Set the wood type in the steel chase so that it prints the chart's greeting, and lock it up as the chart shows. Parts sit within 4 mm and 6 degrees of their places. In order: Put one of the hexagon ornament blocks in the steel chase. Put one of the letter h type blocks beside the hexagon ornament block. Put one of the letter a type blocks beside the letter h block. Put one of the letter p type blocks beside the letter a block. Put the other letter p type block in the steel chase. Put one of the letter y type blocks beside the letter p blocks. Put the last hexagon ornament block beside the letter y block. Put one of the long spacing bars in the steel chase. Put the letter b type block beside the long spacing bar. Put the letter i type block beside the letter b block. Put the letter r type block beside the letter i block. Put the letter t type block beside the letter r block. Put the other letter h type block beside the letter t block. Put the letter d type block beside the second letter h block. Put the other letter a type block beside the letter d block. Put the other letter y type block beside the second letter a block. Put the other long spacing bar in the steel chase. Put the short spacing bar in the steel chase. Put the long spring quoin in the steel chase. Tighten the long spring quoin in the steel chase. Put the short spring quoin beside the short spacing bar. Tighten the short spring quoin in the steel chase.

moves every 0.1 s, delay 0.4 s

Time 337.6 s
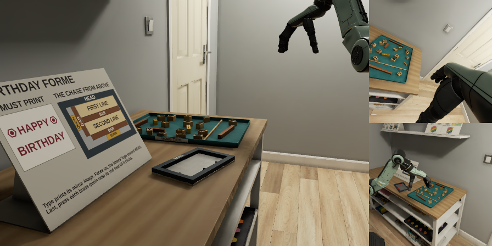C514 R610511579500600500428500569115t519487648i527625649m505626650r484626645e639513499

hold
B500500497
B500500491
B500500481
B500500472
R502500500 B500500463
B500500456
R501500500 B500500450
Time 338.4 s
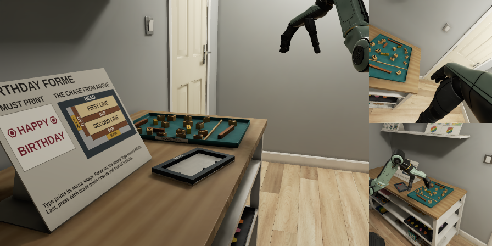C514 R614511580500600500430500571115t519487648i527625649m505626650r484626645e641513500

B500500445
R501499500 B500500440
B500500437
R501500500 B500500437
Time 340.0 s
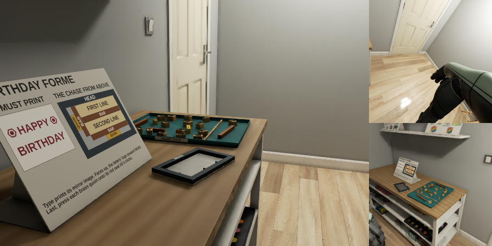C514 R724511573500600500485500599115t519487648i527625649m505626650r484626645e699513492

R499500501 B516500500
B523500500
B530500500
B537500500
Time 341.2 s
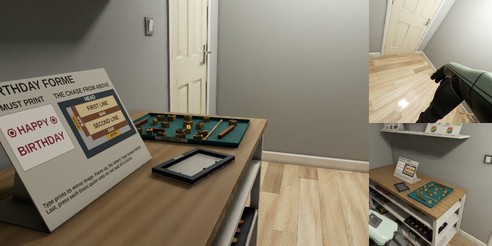C514 R722511606500600500487500599115t519487648i527625649m505626650r484626645e697513522

B560500499
B558500500
B555500500
B550500499
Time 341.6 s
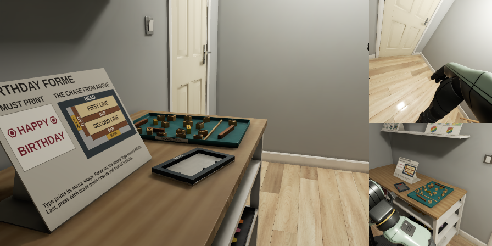C514 R719511636500600500487500599115t519487648i527625649m505626650r484626645e692513556

B545500499
B540500500
B533500500
B526500500
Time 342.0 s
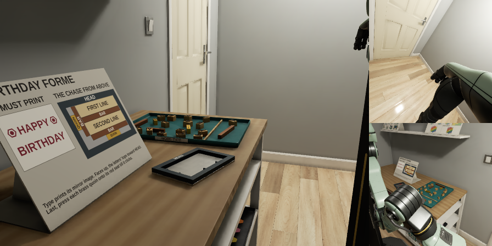C514 R716511658500600500487500599115t519487648i527625649m505626650r484626645e690513575

B519500500
B512500500
hold
B500500504
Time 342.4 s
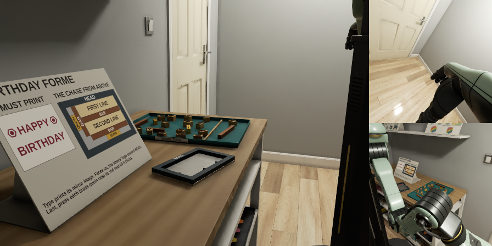C514 R714512676500600500487500599115t519487648i527625649m505626650r484626645e687513595

B500500511
B500500520
B500500527
B500500534
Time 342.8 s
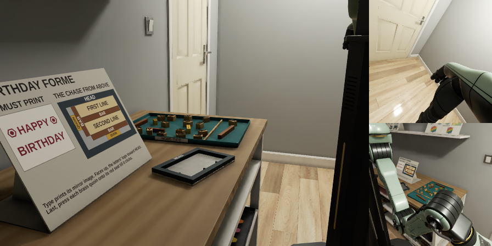C514 R713511679500600500487500599115t519487648i527625649m505626650r484626645e687513598

R499499500 B500500540
B500500545
R499500500 B500500550
B500500555
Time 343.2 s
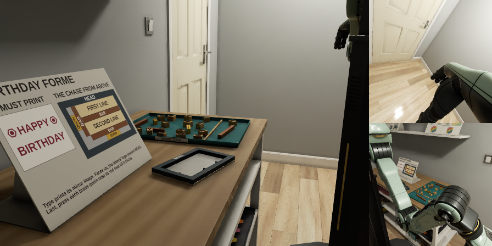C514 R702511683500600500480500598115t519487648i527625649m505626650r484626645e682513601

R499500500 B500500559
B500500562
B500500564
B500500566
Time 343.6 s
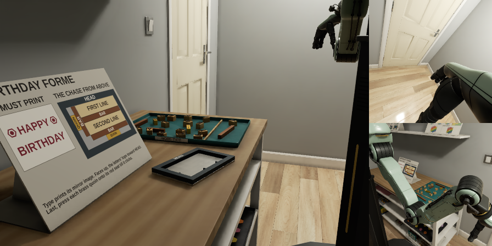C514 R673511690500600500464500593115t519487648i527625649m505626650r484626645e666513606

R499500500 B500500566
B500500566
B500500565
B500500562
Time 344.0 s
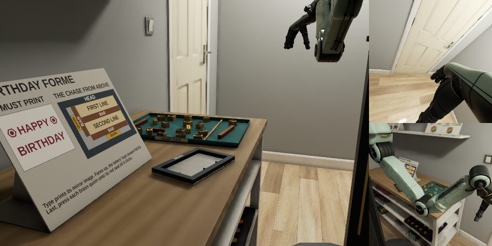C514 R642511693500600500449500586115t519487648i527625649m505626650r484626645e652513608

B500500559
B500500556
B500500552
R501500500 B500500546
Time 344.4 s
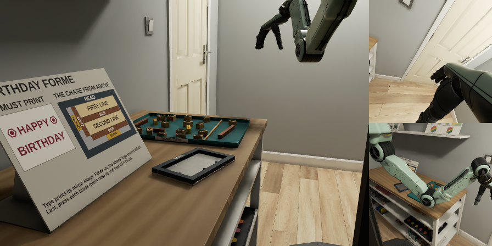C514 R601511687500600500431500572115t519487648i527625649m505626650r484626645e628513607

B500500540
B500500533
B500500527
R501500500 B500500520
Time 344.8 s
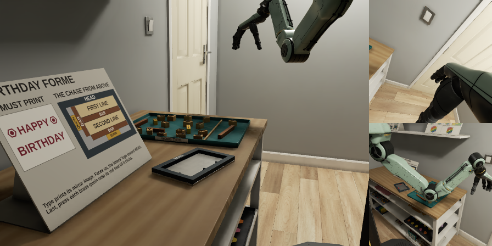C514 R576511679500600500421500561115t519487648i527625649m505626650r484626645e616513605

B500500513
R502499501
hold
R500500500
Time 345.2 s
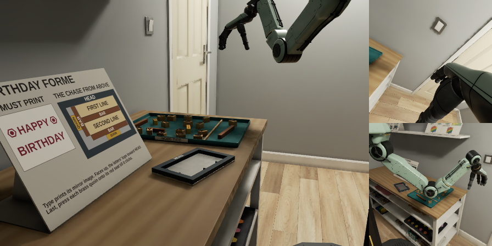C514 R560511671500600500415500553115t519487648i527625649m505626650r484626645e605513600

hold
hold
hold
Rm500499500
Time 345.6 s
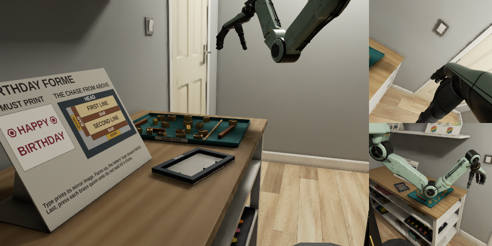C514 R559511671500600500414500552115t519487648i527625649m505626650r484626645e605513600

Ri498500500m500486501r500492501
Ri495500500m500449484r500462497
Ri493500499m502432456r502428468
Rm503447447r502436444
Rm502477461r504465441
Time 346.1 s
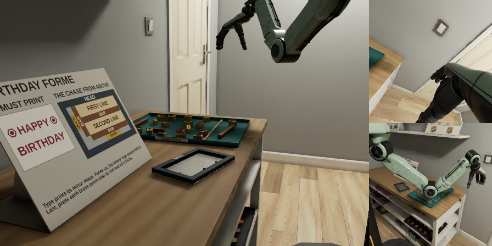C514 R559511671500600500414500552115t519487648i527625649m505625650r484626645e605513600

Rm501495483r502492464
Rm500498492
Rm500500494
hold
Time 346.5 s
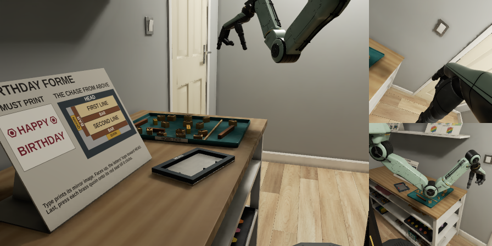C514 R559511671500600500414500552085t519487648i521625648m507557611r485556616e605513600

hold
hold
hold
hold
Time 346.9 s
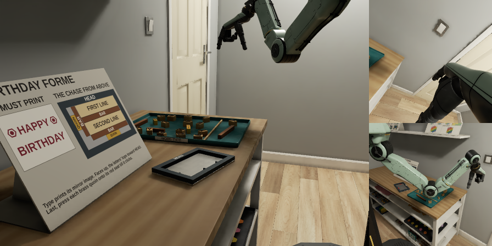C514 R559511671500600500414500552082t520487647i520625648m508552591r487548580e605513600

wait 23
R500499500
R500494500e500495500
R500487500e500487500
R500480500e500481500
R500475499e499477502
R500476499e500478501
R500479500e500479500
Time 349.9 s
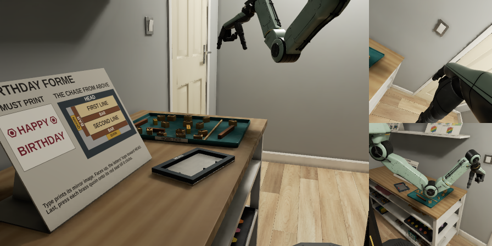C514 R559510671500600500414500552083t520487647i520625648m508552589r487548580e605512600

R500480500e500479500
R500478500e500479501
R500480500e500480500
R500480500e500480500
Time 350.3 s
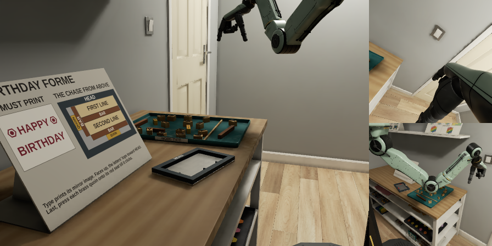C514 R559499671500600500414500552083t520487647i520625648m508552589r487548580e604501601

R500483500e500482499
R500489500e501486497
hold
hold
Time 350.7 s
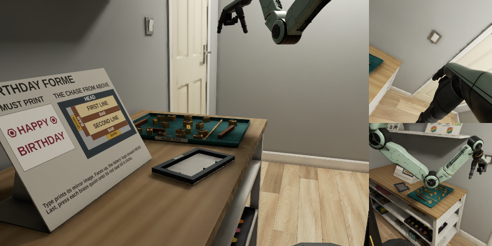C514 R559490671500600500414500552083t520487647i520625648m508552589r487548580e604491601

hold
hold
hold
hold
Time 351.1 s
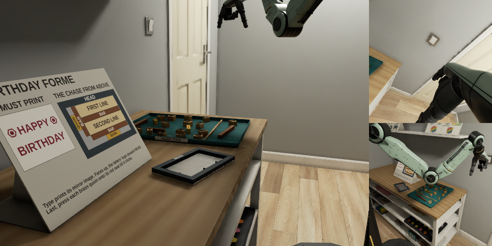C514 R559486671500600500414500552083t520487647i520625648m508552589r487548580e605488600

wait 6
R497504495t500501501i499493502
R493510488t500504501i500489502
R487519478t500508501i500487501
R482526470500501500500t500510501i500488500
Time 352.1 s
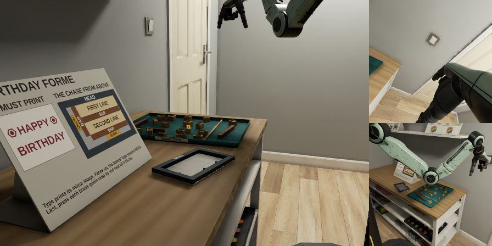C514 R559486671500600500414500552083t520487647i520625648m508552589r487548580e605488600

R480530465t500510501i500490500
R479531464500501501500i500490500
R479532464t500505499i500489500
R479532464t500503498i500489500
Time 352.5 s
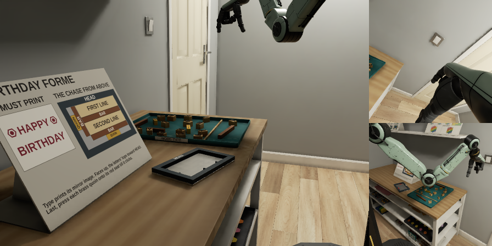C514 R553494662500600500415500553069t520493648i520610650m508552589r487548580e603496592

R480533464500501500500t500506499i500489500
R480533464t500509500i500489500
R479532464501501501500t500511500i500495500
R479532464t500511500i500495500
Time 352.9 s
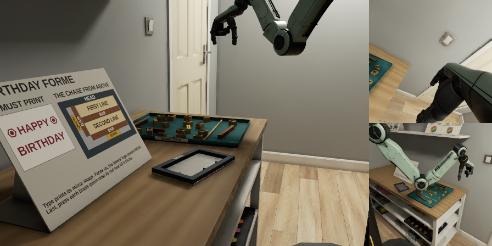C514 R545506648499600500416499553055t520502649i520599650m508552589r487548580e601505580

R480533465t500511500
R480534465500501501500t500511500
R480534465t499500500
R480533465t500507499i501489498m500500499r500501498
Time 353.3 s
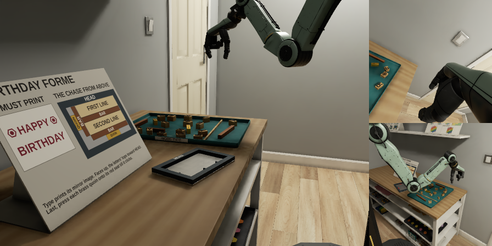C514 R534523630499600502416498555037t520514649i520588650m508552589r487548580e603516559

R480533465t500501500i500499500m500500501r500501500
R481534465500501501500t500505500i499501500
R481535465t500504500i499500500m500500501
R480534465500501501500t501513498i501488498m500500497r500500497
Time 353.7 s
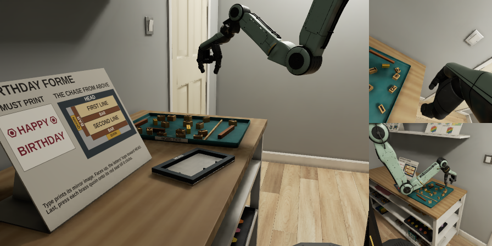C514 R526536616498600502417498556029t519521649i520586650m508552589r487548580e605520549

R480534466t500502500i500501500m500501500r500499500
R480534466501501501500
R481534467m500500502
R483531470
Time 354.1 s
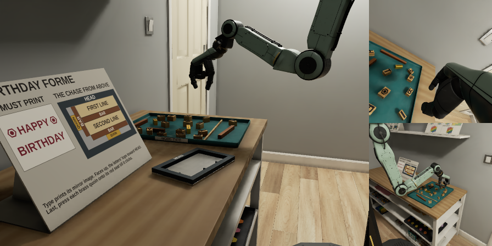C514 R517551601498600502418497557022t520527649i520583650m508552590r487549580e610523538

R488522478t500499500
R492514486
R496506494
hold
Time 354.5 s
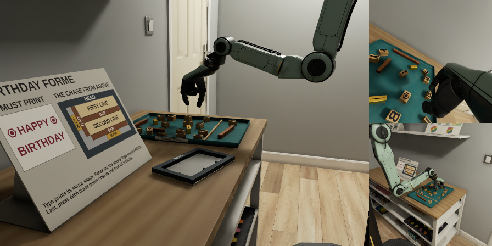C514 R507568584498600503418496558022t519528649i520584650m508552590r487548580e612524531

R500500500
hold
hold
hold
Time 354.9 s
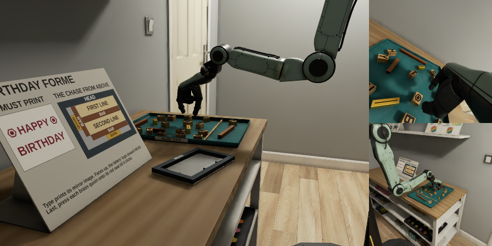C514 R505572581497600503418496558022t519528649i520584650m508552590r487548580e612524531

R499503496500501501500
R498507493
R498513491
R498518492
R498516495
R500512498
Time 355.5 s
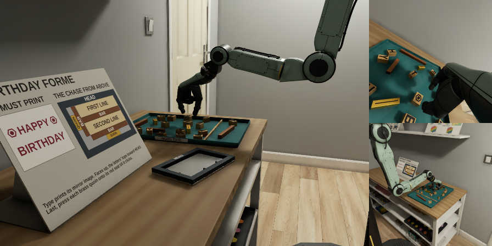C514 R505572580496600503419496558022t519528649i520584650m508552590r487548580e613524530

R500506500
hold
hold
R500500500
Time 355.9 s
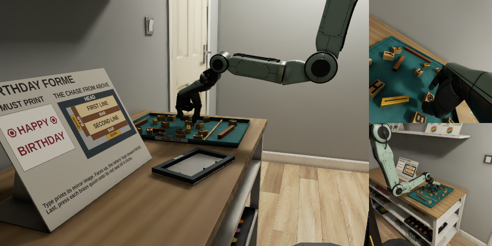C514 R504580577496600503419495558022t519527649i520584650m508552590r487548580e613525529

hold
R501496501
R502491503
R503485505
